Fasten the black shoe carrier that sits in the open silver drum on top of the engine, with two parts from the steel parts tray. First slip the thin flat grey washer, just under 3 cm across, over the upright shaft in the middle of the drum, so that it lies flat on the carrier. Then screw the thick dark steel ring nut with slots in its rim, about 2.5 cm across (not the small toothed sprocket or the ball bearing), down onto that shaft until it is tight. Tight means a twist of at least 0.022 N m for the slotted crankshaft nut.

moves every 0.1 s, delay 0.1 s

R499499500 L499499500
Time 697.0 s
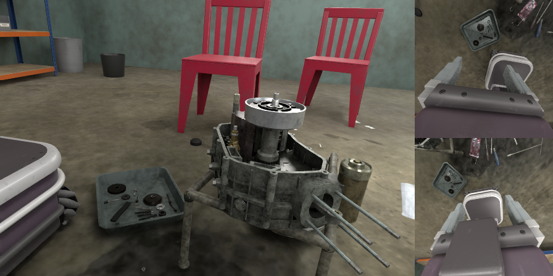C521 R444470353499600500479500402094e403356347 L446480447500600500480500402094e428355443

L500504499499504499500
L501512499498511497500
L501520500497515496500
L501527501497516496500
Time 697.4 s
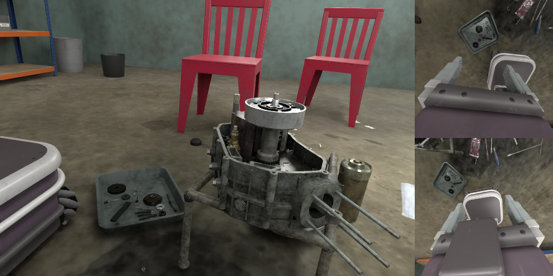C521 R444470353499600500479500402094e403356347 L447485447503600497468498405094e430359445

L500534500497517496500
L499542500497518496500
Re501500500 L500547500496518496500e490550506
L500548500496518496500
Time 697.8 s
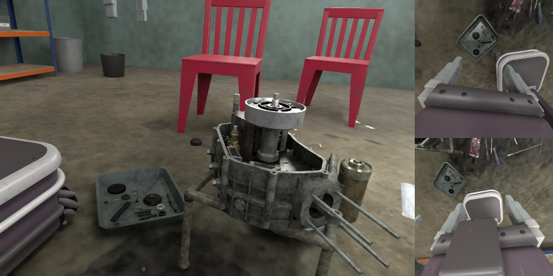C521 R444469353499600500479500402094e403356347 L448502447507599491445496417094e426378447

L500548501497518496500
L499548500497518495500
L499548500497518495500
L500548500497518495500
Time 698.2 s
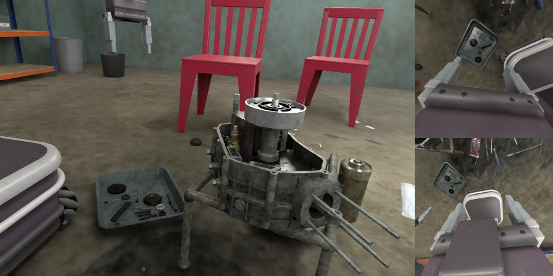C521 R444469353499600500479500402094e403356347 L448523448509598484425496434094e423400450

L500548501497518496500
L499548501497517496500
L499545500497517495500
L499538500497518495500
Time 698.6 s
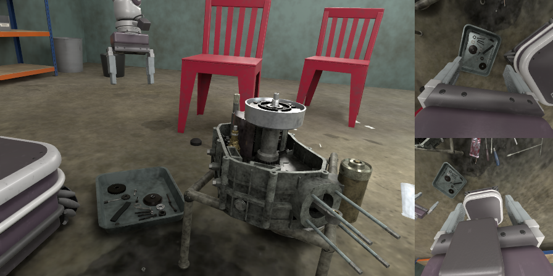C521 R444470353499600500479500402094e403356347 L449541448509597477412498453094e422417452

L499527500497515496500
L499514499498508498500
hold
hold
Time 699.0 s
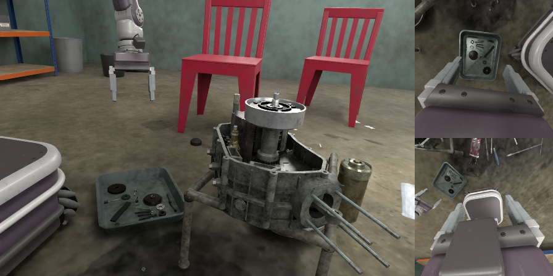C521 R444470353499600500479500402094e403356347 L449551448509595472405500469094e421431454

L499499500501500500500
hold
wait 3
L499498500
hold
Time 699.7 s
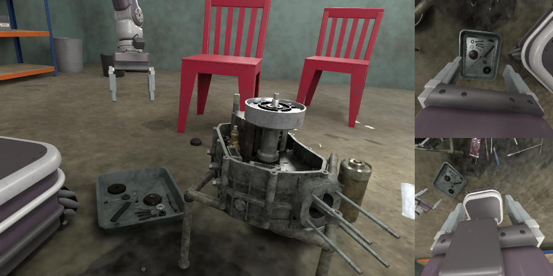C521 R444470353499600500479500402094e403356347 L449551448509596472405500469094e421431454

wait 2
R499500499
R499503499 L500502499
R499507499e500508500 L500507499e503507501
R500511500e499514500 L500511500
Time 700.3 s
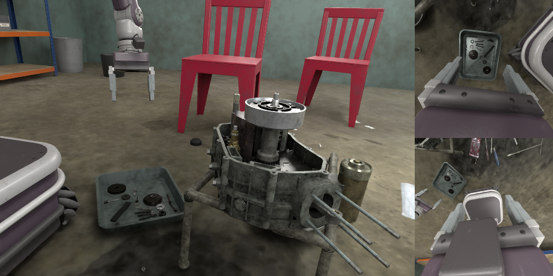C521 R444471353499600500479500402094e404357347 L448552448509596472405500469094e421432454

R500515500e499517500 L499515500e501516500
R499519500e499520500 L500518500e499520500
R499523499e499524500 L500523500e499524500
R500526499e501527500 L500526500e500528500
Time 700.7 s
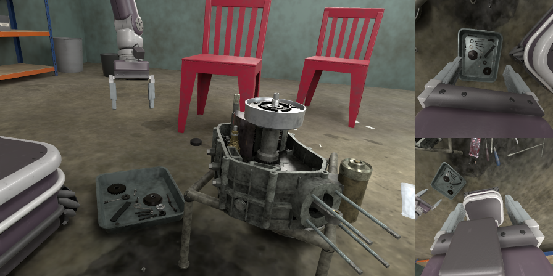C521 R444478353499600500479500402094e403366347 L449559448509596472405500469094e421441454

R500529499e503528500 L499529500e500530501
R499528500e503527500 L499528499e500529500
R499524500e500524500 L500523500e500524500
R499522500e500523500 L500522500e500523500
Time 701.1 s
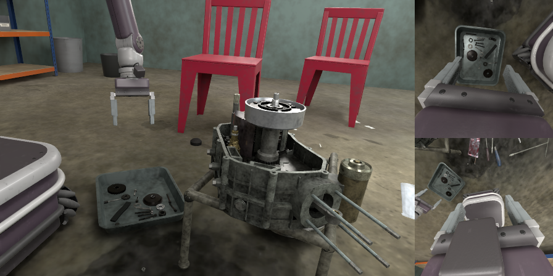C521 R444489353499600500479500402094e404375347 L448570448509596472405500469094e421450454

R499522499e501523500 L500522500e500523500
R499521499e500522500 L500520500e500522500
R499521499e500522500 L500520500e500521500
R500520500e500521500 L499520500e500521500
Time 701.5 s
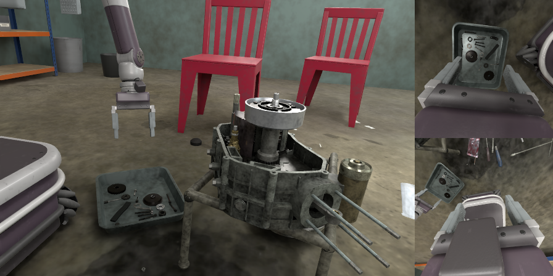C521 R444500353499600500479500402094e404387347 L449581448509596472405500469094e421462454

R500521500e500521500 L499521500e500522500
R499520500e500521500 L500519500e500521500
R499519499e499520500 L500519500e500520500
R499519499e500521500 L500519500e500521500
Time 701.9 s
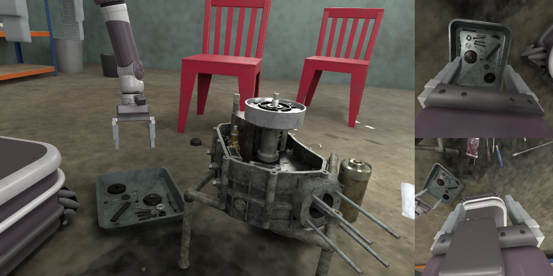C521 R444509353499600500479500402094e404396347 L448590448509596472405500469094e421471454

R500521500e501522500 L500521499e500522500
R500520500e500521500 L500520499e501521500
R500520500e500521500 L500519500e500520501
R499520499e500521500 L500519501e500520501
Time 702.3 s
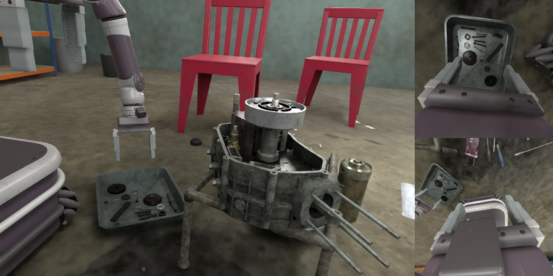C521 R444518353499600500479500402094e404405347 L448599448509596472405500469094e421480454

R499521500e500521500 L500521500e500522500
R499520500e499521500 L500520499e500521500
R500520500e500521500 L500520500e500521500
R500520499e501521500 L500520500e500521501
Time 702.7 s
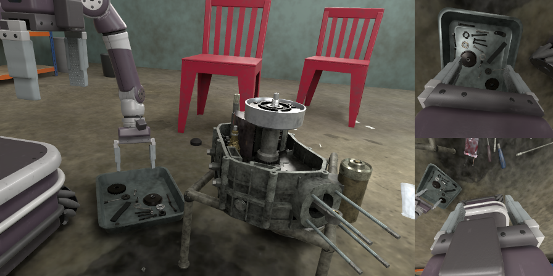C521 R444527353499600500479500402094e404414348 L449608448509596472405500469094e421489454

R500520499e500520500 L499520500e500521500
R499519500e499520500 L500518500e500520500
R499517500e498519500 L500516500e500518500
R499514500e497517499 L500513500e500515500
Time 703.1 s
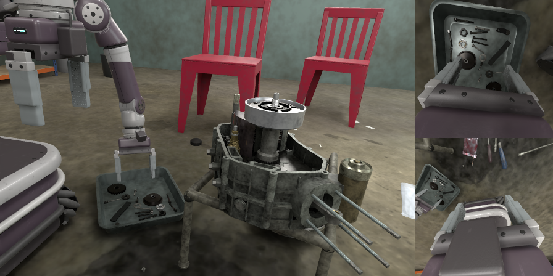C521 R444536353499600500479500402094e404422347 L449617448509596472405500469094e421497454

R500509499e498512499 L499510500e500511500
R500505500e498507500 L499505500
Re500503500
hold
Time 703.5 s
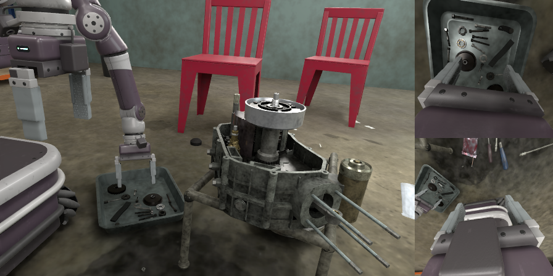C521 R444539353499600500479500402094e403426347 L448620448509596473405500469094e421500454

hold
R499500499
hold
L501503498500500500473
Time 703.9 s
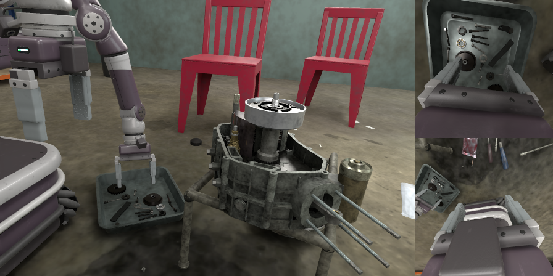C521 R444539353499600500479500402094e403426347 L448620448509596472405500469094e421500454

L502509495
L502515493500500500460
L503519492
L503521492500500499472
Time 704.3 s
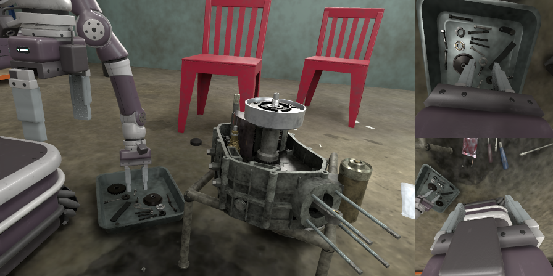C521 R444539353499600500479500402094e403426347 L449626445508596472405499469040e422506452

L502521494
L502519496
L501517497
L501514498
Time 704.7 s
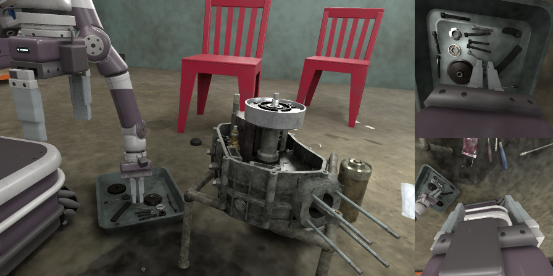C521 R444539353499600500479500402094e403426347 L450635443509596472405500469011e421515451

L500511500
L500507501
L499507500
hold
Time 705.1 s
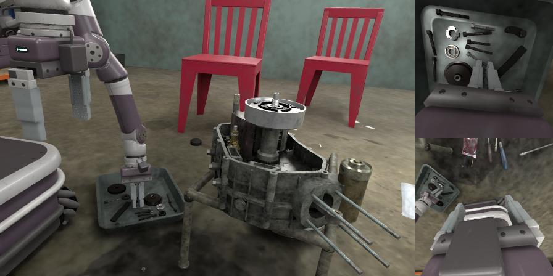C521 R444539353499600500479500402094e403426347 L450637443509596472405500469011e421518451

hold
L499505500
L499502500
L498502501
L498502502500500500510
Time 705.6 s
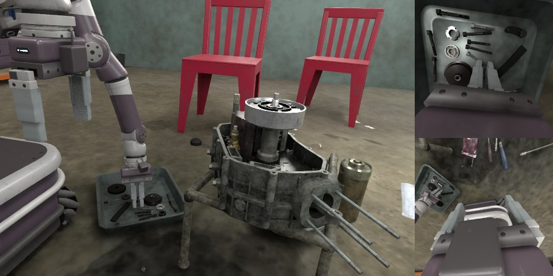C521 R444539353499600500479500402094e403426347 L450637443509596472405500469011e421518451

L498502502
hold
hold
L498502500501500500513
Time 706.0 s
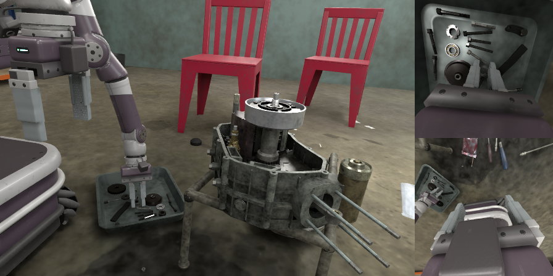C521 R444539353499600500479500402094e403426347 L450637444509595472405500469021e421518451

hold
L499501500500500500497
L500503500
L499506500
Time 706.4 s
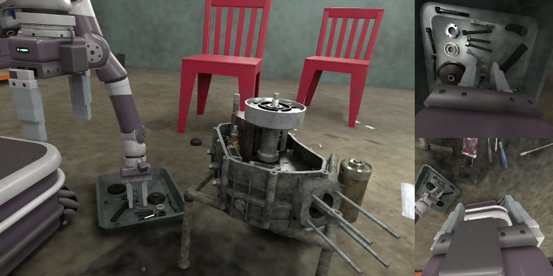C521 R444539353499600500479500402094e403426347 L450638444509596472405500469031e421518451

L499506499
L499506499500501500490
hold
L499506499500500500500
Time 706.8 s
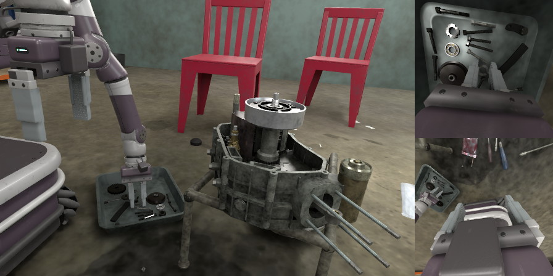C521 R444539353499600500479500402094e403426347 L450638444509596472405500469026e421518451

hold
L499505499500500500495
L499502499
L499498499
L499490499
L499482499
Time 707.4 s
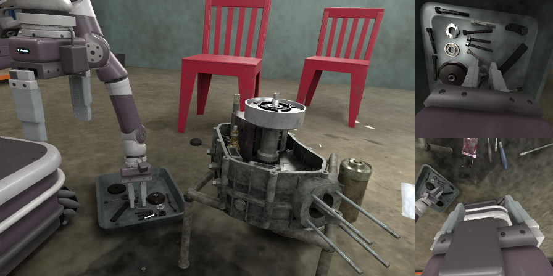C521 R444539353499600500479500402094e403426347 L450638444509596473405500469025e421518451

L500476500
L500476500
L500484500
hold
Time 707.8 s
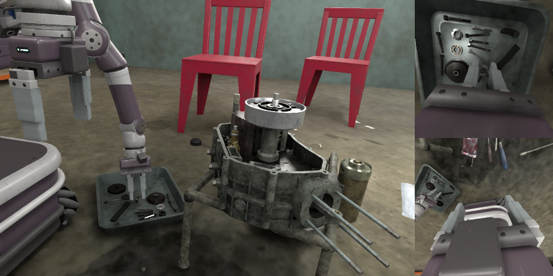C521 R444539353499600500479500402094e403426347 L450628444510596473405501469025e421508451

hold
L500499500
L500497500500499500500
L500487500499497500500
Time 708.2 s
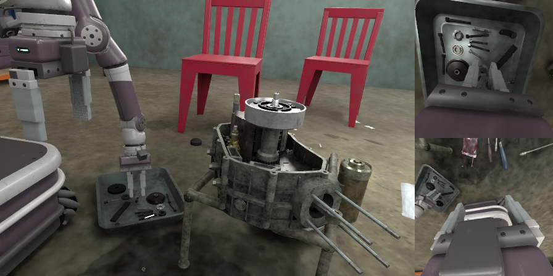C521 R444539353499600500479500402094e403426347 L450627444509596472405500469025e421507451

L501475500499494499500
L502462500499492499500
Re499500500 L501454499499492499500e498455500
L500447499499492499500
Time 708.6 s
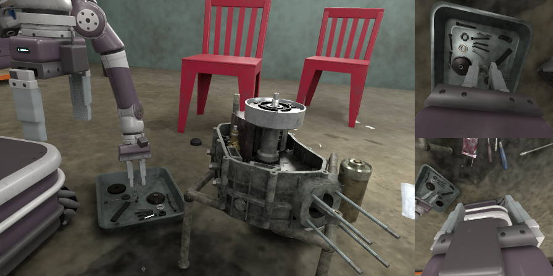C521 R444539353499600500479500402094e403426347 L450613444514595473409501459025e419493451

L501444499498493499500
L501443499498493499500
L500443500498492500500
L500443500498492500500
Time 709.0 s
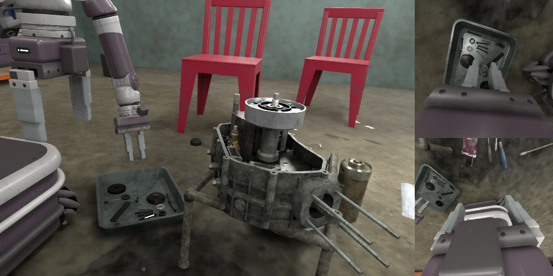C521 R444539353499600500479500402094e403426347 L450589444519594473414502449025e415471450

L501443499498492499500
L501442499499493499500
L501442499499493500500
L503443498498492500500
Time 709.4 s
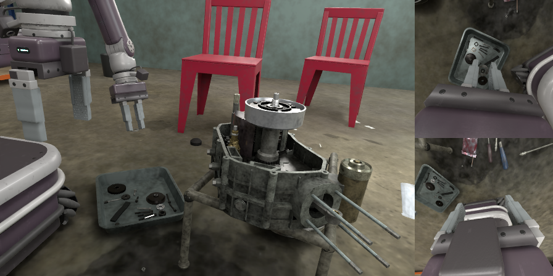C521 R444539353499600500479500402094e403426347 L451565444523594474421503439025e408449447

L505444496498492499500
L509444493498493499500
L513445491498493500500
L519448487498492500500
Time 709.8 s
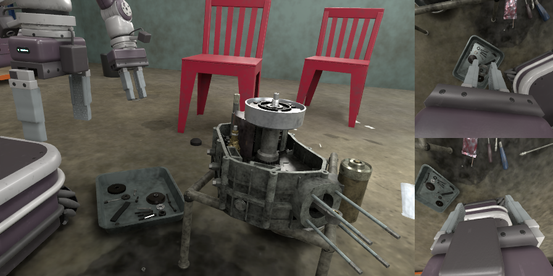C521 R444539353499600500479500402094e403426347 L454545442527593475427503431025e402436444

L524451483499492499500
L531457479499492499500
L536463475498493499500
L540470472498493498500
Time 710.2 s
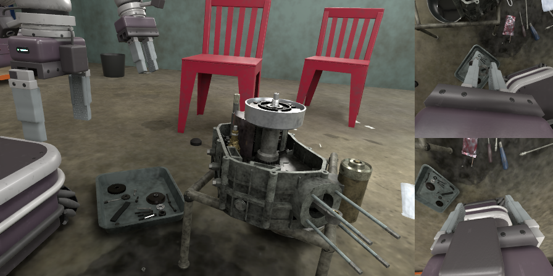C521 R444539353499600500479500402094e403426347 L466524433531592477437502422025e401421438

L542476470499492498500
L545483469499492498500
L546488468498492498500
L547492468498492498500
